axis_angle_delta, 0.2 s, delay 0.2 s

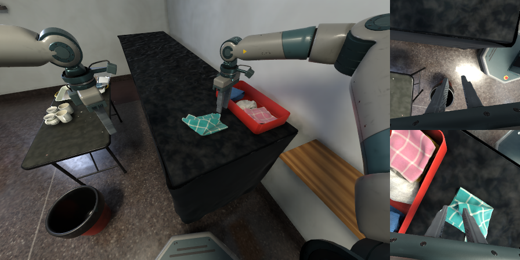R 678 -196 102, 0 0 -100, -65 76 0, 40. L 528 264 162, 0 0 -100, -82 -57 0, 34. Base. Head -6 46. Camera 136 -7 522, 69 -7 -72, -10 -100 0

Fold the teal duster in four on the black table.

right position: -1.0 1.2 0.0; rotation: 0.00 0.01 1.00 6.5
left position: 0.0 0.0 0.0
base: 0.0 0.0 0.0
